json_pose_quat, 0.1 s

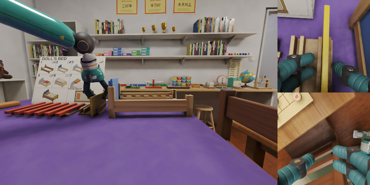R 375 -293 970, 9 0 -100, -100 0 -9, 25, tips 0 -22 145, 12 21 146, -12 21 147. L 501 503 849, 40 25 -88, 53 -85 0, 26, tips 0 22 145, 12 -21 147, -12 -21 147. Base. Head 34 9. Camera 170 52 949, 82 56 -15, 56 -83 0
{"right": {"position": [0.375, -0.293, 0.970], "rotation": [0.029, -0.707, 0.706, -0.032], "gripper": 0.025, "thumb": [0.000, -0.022, 0.145], "index": [0.012, 0.021, 0.146], "middle": [-0.012, 0.021, 0.147]}, "left": {"position": [0.501, 0.503, 0.849], "rotation": [0.067, -0.933, -0.268, -0.232], "gripper": 0.026, "thumb": [0.000, 0.022, 0.145], "index": [0.012, -0.021, 0.147], "middle": [-0.012, -0.021, 0.147]}, "base": [0.000, 0.000, 0.000], "head": [0.598, 0.149]}

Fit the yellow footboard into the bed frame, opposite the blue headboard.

{"right": {"index": [0.012, 0.020, 0.146]}, "left": {"gripper": 0.020, "thumb": [0.000, 0.017, 0.145], "index": [0.012, -0.016, 0.147], "middle": [-0.012, -0.015, 0.147]}}
